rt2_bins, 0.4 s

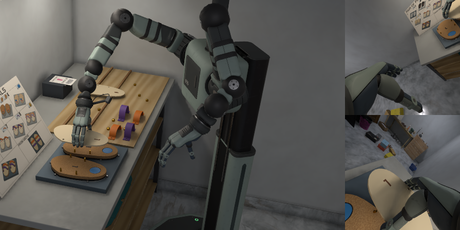R 530 -13 126, -5 5 -100, 46 89 2, 81, tips 13 -19 99, 18 96 100, 3 97 101, -11 96 98. L 328 416 296, -1 -1 -100, -100 -1 1, 81, tips 13 10 103, 18 -89 104, 3 -90 105, -11 -90 102. Base. Camera 764 1451 1051, -32 -82 -48, -94 32 9

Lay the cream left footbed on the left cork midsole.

0 143 178 113 128 128 130 0 128 128 128 128 128 128 128 128 128 128 128 128 128 129 128 128 128 128 0 128 128 128 128 128 128 128 128 128 128 128 128 128 128 128
